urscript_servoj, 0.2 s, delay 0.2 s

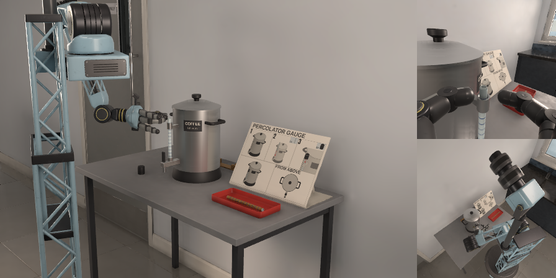R joints -95 82 -16 116 -65 65 -82, 399 286 1058, 89 -45 -6, -45 -89 0, 34, tips 0 -30 158, 30 119 162, 0 27 161, -30 122 159. Torso joints 838. Base. Camera -147 -1867 1519, 32 92 -24, 94 -33 0
servoj([-1.6632, 1.4260, -0.2743, 2.0247, -1.1350, 1.1365, -1.4251])
rq_move(198)
set_thumb([0.000, -0.030, 0.158])
set_index([0.030, 0.119, 0.162])
set_middle([0.000, 0.027, 0.161])
set_ring([-0.030, 0.122, 0.159])
set_torso([0.838])
set_base([0.000, 0.000, 0.0000])

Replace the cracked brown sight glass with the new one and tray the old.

servoj([-1.6825, 1.4126, -0.2449, 2.0139, -1.0999, 1.1697, -1.4423])
rq_move(197)
set_thumb([0.000, -0.031, 0.158])
set_index([0.030, 0.125, 0.157])
set_ring([-0.030, 0.124, 0.158])
set_base([0.000, 0.000, -0.0001])
